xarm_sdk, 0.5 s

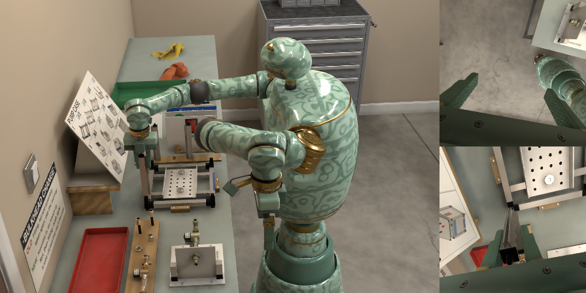R 579 -7 198, 1 0 -100, -100 2 -1, 27. L 228 579 386, 0 0 -100, 0 -100 0, 110. Base. Camera 361 1513 1187, -3 -85 -52, -100 5 -3
right.set_servo_cartesian([578.6, -6.8, 198.0, -179.7, -0.1, -91.2])
right.set_gripper_position(205)
left.set_servo_cartesian([228.2, 579.1, 385.6, 180.0, 0.2, 0.0])
left.set_gripper_position(850)
base.move(0.0, 0.0, 0.0)

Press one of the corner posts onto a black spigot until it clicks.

right.set_servo_cartesian([580.4, -9.0, 161.0, -180.0, 0.1, -91.2])
right.set_gripper_position(5)
left.set_servo_cartesian([228.5, 578.9, 385.7, 180.0, 0.2, 0.0])
base.move(0.1, 0.0, 0.0)
